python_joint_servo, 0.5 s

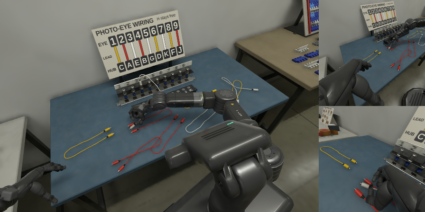R joints 80 36 -80 90 66 -48 56, 588 -48 36, -7 44 -90, 98 19 1, 9, tips 17 30 106, 18 64 108, 6 44 74, -10 40 66, -22 39 59. L joints 89 83 -73 98 123 -68 -5, 431 349 162, -21 -42 -88, -89 45 0, 96, tips 15 12 123, 21 -106 124, 4 -106 125, -13 -107 122, -28 -104 102. Torso joints 242. Base. Camera 27 141 785, 57 -36 -74, -59 -81 -6
right.servo_j([1.394, 0.621, -1.391, 1.575, 1.146, -0.833, 0.978])
right.gripper.move(0.009)
right.move_thumb(0.017, 0.030, 0.106)
right.move_index(0.018, 0.064, 0.108)
right.move_middle(0.006, 0.044, 0.074)
right.move_ring(-0.010, 0.040, 0.066)
right.move_little(-0.022, 0.039, 0.059)
left.servo_j([1.554, 1.457, -1.275, 1.719, 2.147, -1.191, -0.095])
left.gripper.move(0.096)
left.move_thumb(0.015, 0.012, 0.123)
left.move_index(0.021, -0.106, 0.124)
left.move_middle(0.004, -0.106, 0.125)
left.move_ring(-0.013, -0.107, 0.122)
left.move_little(-0.028, -0.104, 0.102)
torso.move(0.242)
base.move(0.000, 0.000, 0.000)

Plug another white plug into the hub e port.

right.servo_j([1.368, 0.623, -1.385, 1.563, 1.150, -0.809, 0.988])
right.gripper.move(0.010)
right.move_index(0.018, 0.064, 0.107)
right.move_middle(0.006, 0.043, 0.073)
right.move_little(-0.021, 0.040, 0.059)
left.servo_j([1.554, 1.457, -1.275, 1.718, 2.147, -1.191, -0.096])
